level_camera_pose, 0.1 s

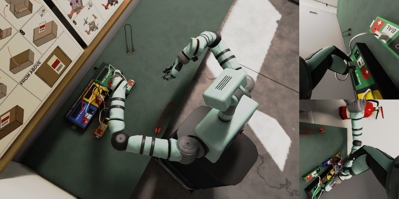R 155 1041 553, -63 76 15, -23 0 -97, 10, tips 12 24 105, 13 55 105, 5 36 62. L -122 1256 636, -51 84 18, -26 5 -97, 5, tips 13 -29 104, 13 -55 106, 5 -38 53. Base. Camera 1333, 7 93 37, 100 -8 0
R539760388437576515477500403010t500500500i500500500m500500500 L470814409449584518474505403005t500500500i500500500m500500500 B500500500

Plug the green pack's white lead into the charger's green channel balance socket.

Rt499500500 L469815409449583521475509404000t500492498i501508498m500500501
